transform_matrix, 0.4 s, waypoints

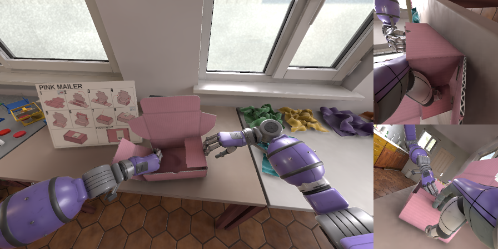R 460 -103 874, -2 54 -84, -3 84 54, 41, tips 15 17 124, 21 72 125, 4 74 125, -13 77 122. L 476 140 834, 84 1 -54, -1 100 0, 0, tips 14 -38 123, 20 -51 126, 2 -48 125, -13 -47 121. Base. Head 0 43. Camera 173 0 1306, 73 0 -68, 0 -100 0
right matrix: -0.999 -0.033 -0.024 0.460 -0.041 0.840 0.540 -0.103 0.002 0.541 -0.841 0.874; gripper: 0.041; thumb: 0.015 0.017 0.124; index: 0.021 0.072 0.125; middle: 0.004 0.074 0.125; ring: -0.013 0.077 0.122
left matrix: -0.543 -0.009 0.840 0.476 -0.002 1.000 0.010 0.140 -0.840 0.004 -0.543 0.834; gripper: 0.000; thumb: 0.014 -0.038 0.123; index: 0.020 -0.051 0.126; middle: 0.002 -0.048 0.125; ring: -0.013 -0.047 0.121
base: 0.000 0.000 0.000
head: 0.002 0.752

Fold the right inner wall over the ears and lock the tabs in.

right matrix: -0.999 -0.034 -0.023 0.461 -0.041 0.897 0.440 -0.073 0.006 0.440 -0.898 0.869; gripper: 0.047; index: 0.021 0.080 0.125; middle: 0.004 0.079 0.125
left matrix: -0.542 -0.010 0.840 0.476 -0.002 1.000 0.011 0.140 -0.840 0.004 -0.542 0.830; thumb: 0.014 -0.068 0.108; index: 0.019 -0.030 0.115; middle: 0.005 -0.036 0.117; ring: -0.012 -0.044 0.120
